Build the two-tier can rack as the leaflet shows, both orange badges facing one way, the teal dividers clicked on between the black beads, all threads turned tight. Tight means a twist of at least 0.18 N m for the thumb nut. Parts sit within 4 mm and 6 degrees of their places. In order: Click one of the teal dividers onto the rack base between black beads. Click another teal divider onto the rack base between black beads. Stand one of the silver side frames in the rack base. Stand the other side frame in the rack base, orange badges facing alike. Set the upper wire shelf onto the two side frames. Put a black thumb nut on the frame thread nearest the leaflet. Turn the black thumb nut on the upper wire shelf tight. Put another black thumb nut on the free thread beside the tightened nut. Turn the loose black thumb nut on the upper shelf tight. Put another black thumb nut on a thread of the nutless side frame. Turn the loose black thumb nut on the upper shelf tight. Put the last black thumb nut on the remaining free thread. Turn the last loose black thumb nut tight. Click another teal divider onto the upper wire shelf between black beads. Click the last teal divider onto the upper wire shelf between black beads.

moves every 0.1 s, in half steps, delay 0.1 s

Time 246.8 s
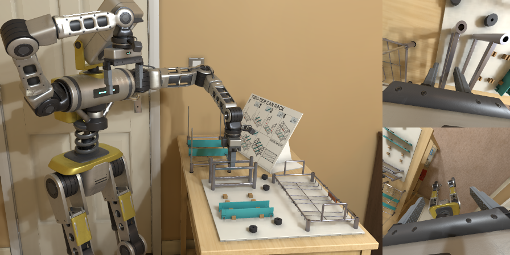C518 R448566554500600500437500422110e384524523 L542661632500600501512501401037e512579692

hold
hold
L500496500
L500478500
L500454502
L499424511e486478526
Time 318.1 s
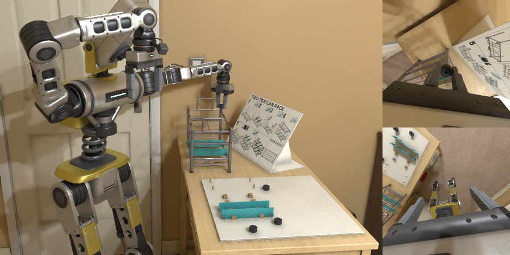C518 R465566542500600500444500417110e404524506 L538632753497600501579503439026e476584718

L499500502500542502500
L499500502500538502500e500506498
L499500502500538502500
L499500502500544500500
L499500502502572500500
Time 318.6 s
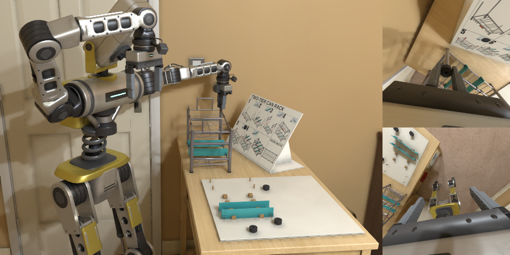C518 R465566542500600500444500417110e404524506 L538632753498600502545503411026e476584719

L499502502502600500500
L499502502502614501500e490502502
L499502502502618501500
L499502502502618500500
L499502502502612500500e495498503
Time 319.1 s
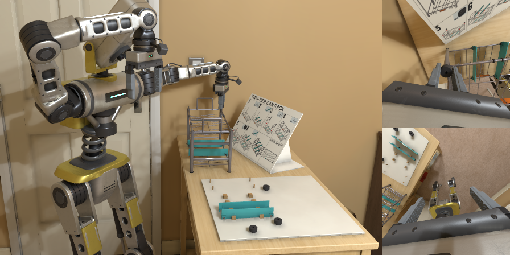C518 R465566542500600500444500417110e404524506 L539632752501600503457503410026e473584719

L499502504502584500500
L501500504502554500500
L501500504502542500500
L500500502502540500500
L500500502502538500500e496506499
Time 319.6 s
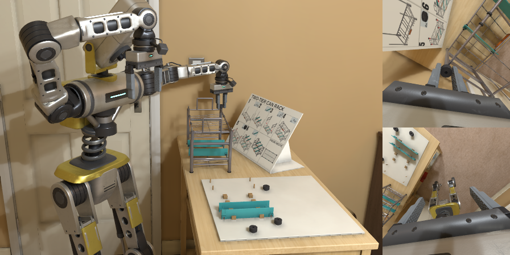C518 R465566542500600500444500417110e404524506 L539632752502600501408503461026e473583720

L500500502501544498500
L500500502501572498500
L500500502501600498500
L500500502501614498500e500500500
L500500502500610498500
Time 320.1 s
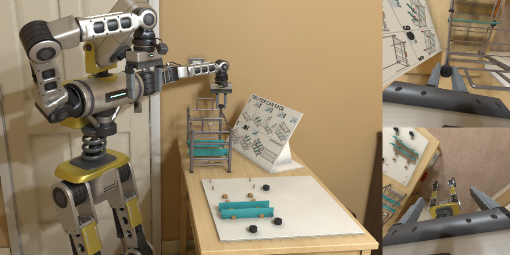C518 R465566542500600500444500417110e404524506 L538632752503600500402503520026e473582720

L500500502500568498500
L500500502500524498500
hold
hold
L500500502500498498511
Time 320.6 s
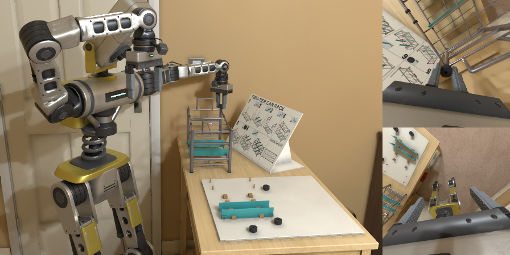C518 R465566542500600500444500417110e404524506 L538632752502600498426503567026e474582719

L502500501500488498500
L502500501500448498500
L502500500500406498500e494510501
L500500500500388500500
L500500500500386500500
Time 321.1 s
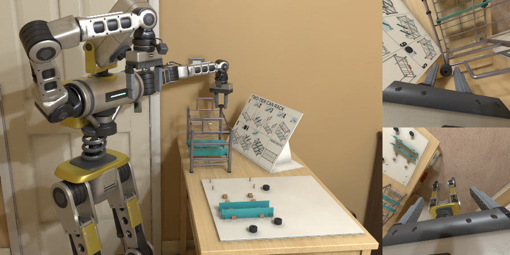C518 R465566542500600500444500417110e404524506 L539632753503600499406504535037e473583720

L500500502500384500500e500502500
L500500502500384500500
L500500500500386500500
L498500500500386500500e504504499
L498500500500386500500
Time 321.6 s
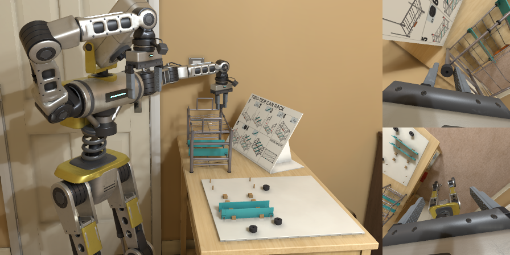C518 R465566542500600500444500417110e404524506 L539632753502600503425503434037e473583720

L500500500500384500500
L500500498500384500500e508502498
L500500498500384500500
L500500500500384500500e509508496
L498500500500384500500
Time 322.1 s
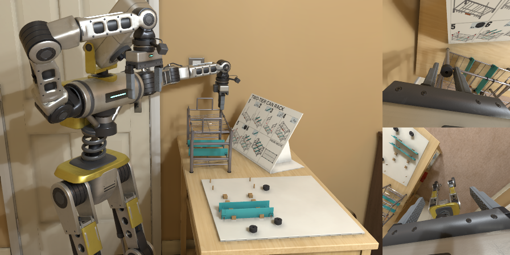C518 R465566542500600500444500417110e404524506 L538632753499600503524503403037e475583719

L498500500500386500500
L500500498500386502500
L501500498500386502500e511506495
L500500500500386500500
L500500500500386500500
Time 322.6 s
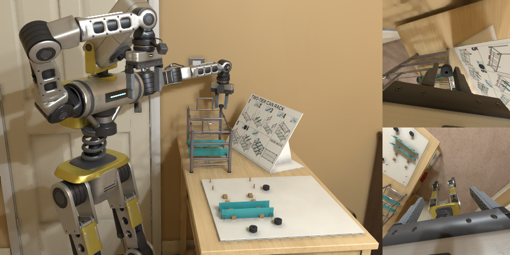C518 R465566542500600500444500417110e404524506 L538632753496600500597504476037e477584718

L498500500500384500500e500504500
L501500498500384500500
L500500498500384500500
L500500500500384500500e496510501
L502500500500392500500
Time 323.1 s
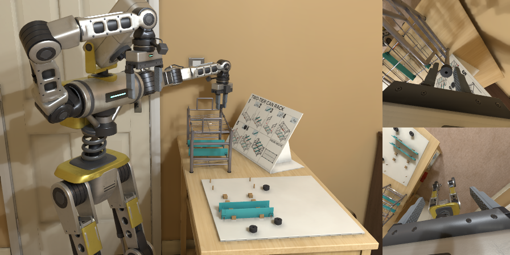C518 R465566542500600500444500417110e404524506 L538632752498600497566503575037e477585718

L502500500500434500500
L500500500500476500500
hold
hold
L500500500500504500463
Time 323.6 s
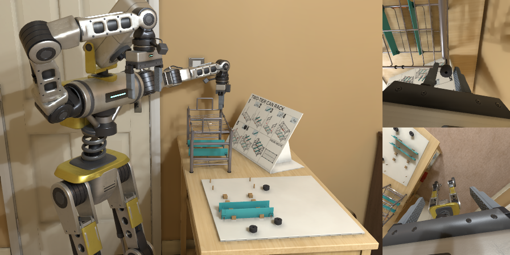C518 R465566542500600500444500417110e404524506 L538632752500600496520503598037e476587718

L500500500500512500500
L500500500500550500500
L500500500500590500500e508500498
L500500500500608500500
L498500500500614500500
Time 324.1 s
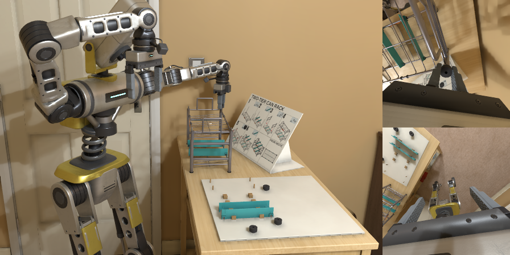C518 R465566542500600500444500417110e404524506 L538632752499600497554503584024e477586718

L498500500500616500500
L498500500500616502500e502496500
L498500500500616502500
L498500500500618500500
L498500500500618500500e492500502
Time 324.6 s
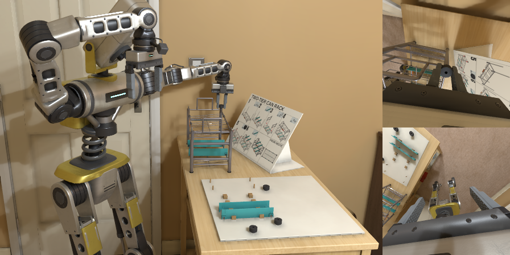C518 R465566542500600500444500417110e404524506 L538632753497600499600503492024e477584718

L499500502500616502500
L499500502500616500500
L499500502502616500500e489500505
L499500502502614500500
L499500502502614500500
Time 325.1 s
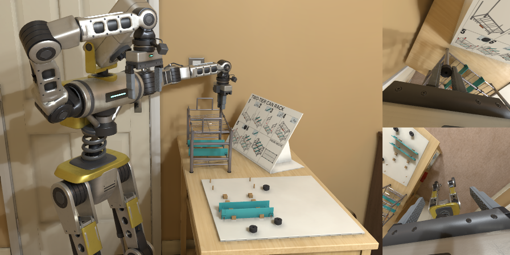C518 R465566542500600500444500417110e404524506 L538632753498600502538503407024e475584719

L499500502502616500500e488502503
L499500502502616500500
L500498502502616500500
L500498502502618500500e494502501
L500498502502618500500
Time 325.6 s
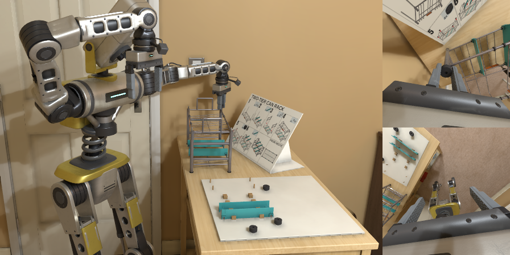C518 R465566542500600500444500417110e404524506 L539633752501600503435503424024e473583720

L500498502501616498500
L500498502500614498500e500496500
L500498502500614498500
L500498502500616498500e504498499
L500498502500608498500
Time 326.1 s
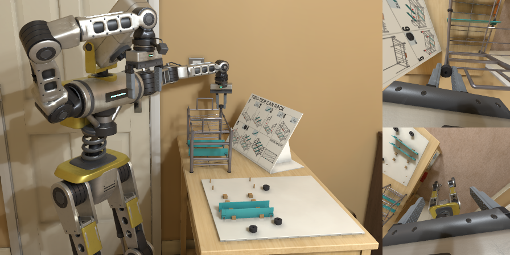C518 R465566542500600500444500417110e404524506 L538633752503600500403503522024e473583720

L500498502500568498500
L502498501500524498500
hold
hold
L500500500500500500500
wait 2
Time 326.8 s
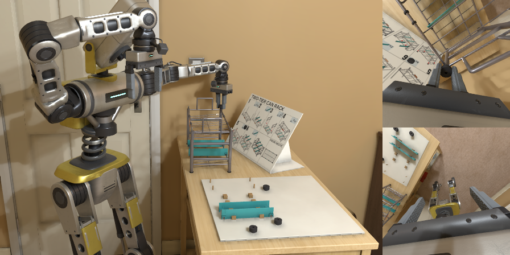C518 R465566542500600500444500417110e404524506 L538633752502600498427503569024e473582719

hold
L500500502500496498512
L502498501500488498500
L502498501500448498500
L502498501500406498500
L503498503500388498500e494508500
L501498504501384498500
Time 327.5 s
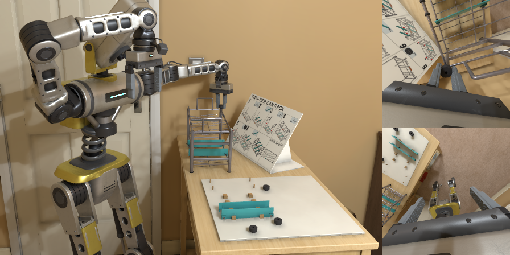C518 R465566542500600500444500417110e404524506 L538633752503600499407503537024e473581720

L500500502500382500500
L500500500500384500500e498502499
L500500500500386500500
L498500500500386500500
L498500500500384500500e506502499
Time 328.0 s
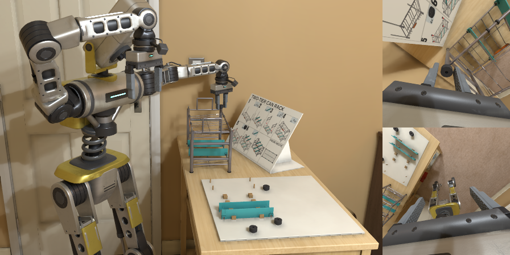C518 R465566542500600500444500417110e404524506 L539632753502600503424503435036e473582720

L500500500500384500500
L500500500500386500500
L500500498500386500500e505504497
L500500498500384500500
L500500500500384500500
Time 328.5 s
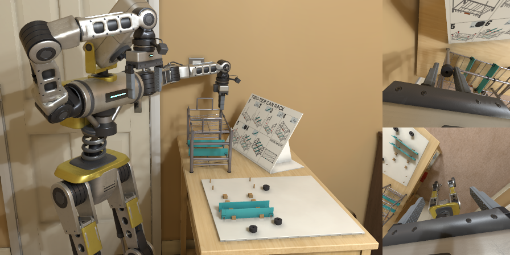C518 R465566542500600500444500417110e404524506 L538632753498600503522503402036e475583719

L498500500500384500500e508502498
L498500499500384500500
L500500498500386500500e506506499
L502500500500386502500
L502500500500386502500
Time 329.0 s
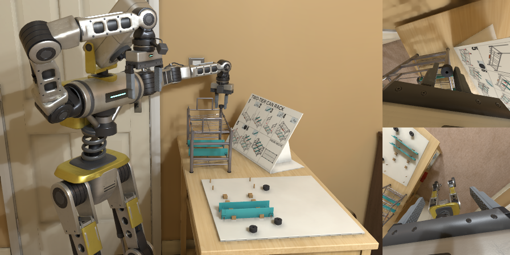C518 R465566542500600500444500417110e404524506 L538632753497600500597503474036e476583718

L500500498500386500500e500506500
L500500500500384500500
L500500500500384500500e498508500
L500500500500384500500
L500500500500392500500
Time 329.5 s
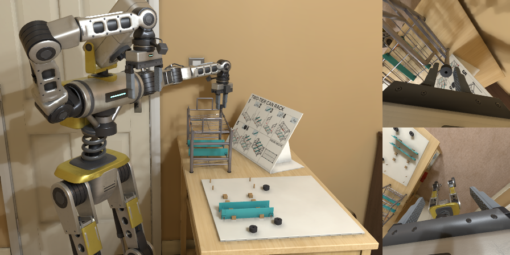C518 R465566542500600500444500417110e404524506 L538632752498600497568504574036e477584718

L500500500500434500500
L502500500500476500500
hold
hold
L500500500500504500464
